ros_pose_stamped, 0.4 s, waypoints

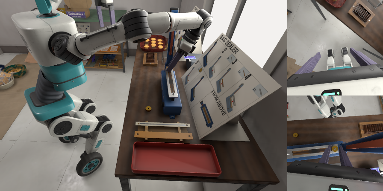R 447 -457 101, -21 33 -92, 85 52 0, 33. L 373 6 210, 0 0 -100, 0 -100 0, 128. Base. Camera -115 -870 504, 51 55 -66, 74 -67 1
right_pose: {position: {x: 0.4473, y: -0.4567, z: 0.1012}, orientation: {x: -0.478, y: -0.855, z: -0.096, w: 0.176}}
right_gripper: {position: 0.0334}
left_pose: {position: {x: 0.3727, y: 0.0060, z: 0.2102}, orientation: {x: 1.000, y: 0.000, z: 0.000, w: 0.000}}
left_gripper: {position: 0.1280}
base: {forward: 0.0000, left: 0.0000, turn_left: 0.000}

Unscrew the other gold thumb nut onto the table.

right_pose: {position: {x: 0.4468, y: -0.4573, z: 0.1007}, orientation: {x: -0.704, y: -0.682, z: -0.142, w: 0.137}}
right_gripper: {position: 0.0329}
left_pose: {position: {x: 0.3728, y: 0.0061, z: 0.2100}, orientation: {x: 1.000, y: 0.000, z: 0.000, w: 0.000}}
base: {forward: -0.0001, left: 0.0000, turn_left: 0.000}
